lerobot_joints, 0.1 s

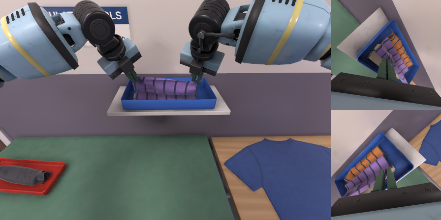R joints 124 21 -98 83 -96 83 -89, 581 -108 427, 52 -7 -85, -43 -88 -19, 8. L joints 112 30 -81 85 84 -78 94, 584 108 426, 49 -23 -84, 46 -75 47, 2. Torso joints 513. Base. Head 0 36. Camera 106 0 635, 81 0 -58, 0 -100 0
{"right_j1.pos": 124.2, "right_j2.pos": 21.5, "right_j3.pos": -98.3, "right_j4.pos": 83.0, "right_j5.pos": -95.9, "right_j6.pos": 82.6, "right_j7.pos": -89.5, "right_grip.pos": 7, "left_j1.pos": 112.2, "left_j2.pos": 29.6, "left_j3.pos": -81.5, "left_j4.pos": 85.3, "left_j5.pos": 83.7, "left_j6.pos": -78.1, "left_j7.pos": 93.6, "left_grip.pos": 1, "t1.pos": 513.2, "forward.pos": 0.0, "left.pos": 0.0, "turn_left.pos": 0.0, "pan.pos": 0.0, "tilt.pos": 35.6}

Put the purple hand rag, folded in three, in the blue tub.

{"right_j1.pos": 124.2, "right_j2.pos": 22.1, "right_j3.pos": -98.5, "right_j4.pos": 84.5, "right_j5.pos": -96.0, "right_j6.pos": 82.8, "right_j7.pos": -88.6, "right_grip.pos": 5, "left_j1.pos": 111.2, "left_j2.pos": 31.0, "left_j3.pos": -80.8, "left_j4.pos": 87.4, "left_j5.pos": 83.3, "left_j6.pos": -77.1, "left_j7.pos": 101.9, "left_grip.pos": 0, "t1.pos": 513.0, "forward.pos": 0.0, "left.pos": -0.1, "turn_left.pos": 0.0, "pan.pos": 0.0, "tilt.pos": 35.6}
